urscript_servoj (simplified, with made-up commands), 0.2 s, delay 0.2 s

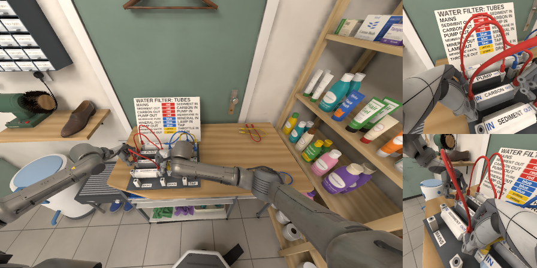R joints 49 8 -70 93 33 -55 63, 508 253 925, -28 35 -89, 81 59 -2, 9, tips 17 33 121, 18 67 123, 7 48 68, -11 46 60. L joints 3 67 -24 113 55 -39 51, 555 398 925, 1 -46 -89, -99 -11 4, 13, tips 16 -30 121, 19 -70 123, 7 -48 70, -11 -45 63. Torso joints 832. Base. Head 3 43. Camera 138 9 1535, 73 4 -69, 6 -100 0
right: servoj([0.8558, 0.1351, -1.2250, 1.6235, 0.5714, -0.9586, 1.1054])
right: rq_move(233)
right: set_thumb([0.017, 0.033, 0.121])
right: set_index([0.018, 0.067, 0.123])
right: set_middle([0.007, 0.048, 0.068])
right: set_ring([-0.011, 0.046, 0.060])
left: servoj([0.0574, 1.1746, -0.4194, 1.9804, 0.9513, -0.6836, 0.8966])
left: rq_move(224)
left: set_thumb([0.016, -0.030, 0.121])
left: set_index([0.019, -0.070, 0.123])
left: set_middle([0.007, -0.048, 0.070])
left: set_ring([-0.011, -0.045, 0.063])
set_torso([0.832])
set_base([0.000, 0.000, 0.0000])
set_head([0.0609, 0.7540])

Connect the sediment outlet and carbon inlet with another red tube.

right: servoj([0.9046, 0.1932, -1.1789, 1.7041, 0.6425, -1.0128, 1.1028])
right: rq_move(229)
right: set_thumb([0.017, 0.032, 0.121])
right: set_index([0.018, 0.069, 0.123])
right: set_middle([0.007, 0.047, 0.079])
right: set_ring([-0.011, 0.043, 0.070])
left: servoj([0.0486, 1.2445, -0.3868, 2.0026, 1.0275, -0.6763, 0.8848])
left: rq_move(205)
left: set_thumb([0.015, -0.024, 0.122])
left: set_index([0.018, -0.075, 0.123])
left: set_middle([0.007, -0.047, 0.079])
left: set_ring([-0.011, -0.044, 0.070])
set_base([0.000, 0.000, -0.0001])
